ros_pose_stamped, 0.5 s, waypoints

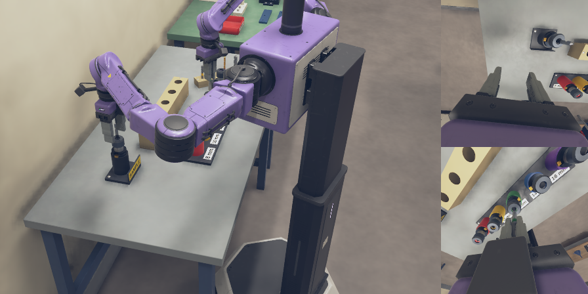R 398 -96 224, 0 0 -100, -23 -97 0, 11. L 389 421 273, 0 0 -100, 20 -98 0, 55. Base. Camera -513 1283 1125, 42 -68 -60, -84 -54 1
right_pose: {position: {x: 0.3976, y: -0.0965, z: 0.2238}, orientation: {x: 0.994, y: -0.113, z: 0.000, w: 0.001}}
right_gripper: {position: 0.0115}
left_pose: {position: {x: 0.3893, y: 0.4205, z: 0.2728}, orientation: {x: -0.995, y: -0.100, z: -0.002, w: 0.001}}
left_gripper: {position: 0.0546}
base: {forward: 0.0000, left: 0.0000, turn_left: 0.000}

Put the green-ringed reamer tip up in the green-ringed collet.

right_pose: {position: {x: 0.3999, y: -0.0956, z: 0.1961}, orientation: {x: 0.994, y: -0.113, z: 0.001, w: -0.001}}
right_gripper: {position: 0.0004}
left_pose: {position: {x: 0.3893, y: 0.4204, z: 0.2729}, orientation: {x: -0.995, y: -0.100, z: -0.002, w: 0.001}}
base: {forward: 0.0001, left: 0.0000, turn_left: 0.001}
